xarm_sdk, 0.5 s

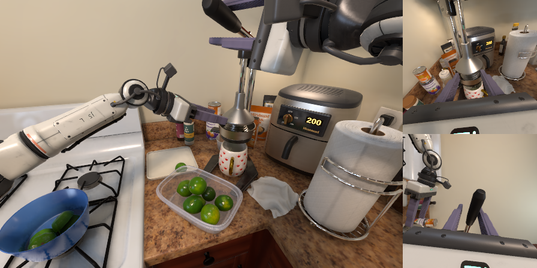R 536 -39 1411, 85 52 3, 6 -16 99, 45. L 659 -53 1172, 41 -82 -39, -89 -45 0, 64. Base. Head 0 29. Camera 161 -1 1378, 88 0 -48, 0 -100 0
right.set_servo_cartesian([535.9, -38.5, 1411.0, 88.2, -9.4, 121.6])
right.set_gripper_position(297)
left.set_servo_cartesian([659.2, -53.3, 1171.8, 179.6, -67.0, -62.8])
left.set_gripper_position(425)
base.move(0.0, 0.0, 0.0)
head.move(-0.3, 28.5)

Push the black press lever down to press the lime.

right.set_servo_cartesian([530.1, -36.7, 1335.0, 92.1, 6.4, 124.8])
right.set_gripper_position(293)
left.set_servo_cartesian([659.5, -52.8, 1171.6, 179.7, -67.0, -62.9])
base.move(0.1, 0.0, 0.0)
